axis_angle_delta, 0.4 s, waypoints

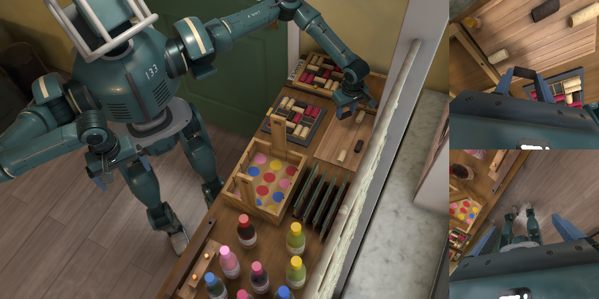R 333 -115 352, 0 0 -100, 0 -100 0, 110. L 274 622 76, -6 -2 -100, -2 -100 2, 44. Base. Camera 968 6 1221, -55 13 -82, 42 90 -13

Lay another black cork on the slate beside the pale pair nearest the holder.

right position: 0.0 0.0 0.0
left position: -2.9 -6.4 -0.1; rotation: -0.11 0.04 -0.99 25.7; gripper: 3.8
base: 0.0 0.0 0.0
